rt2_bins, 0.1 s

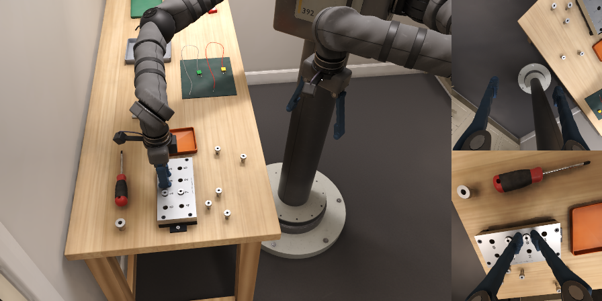R 634 -205 52, 0 0 -100, -80 -59 0, 17. L 403 104 232, 0 0 -100, -22 -98 0, 124. Camera 1118 258 916, -57 -32 -75, -50 87 0

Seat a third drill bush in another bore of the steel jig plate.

0 128 128 130 128 128 128 231 128 128 128 128 128 128 0
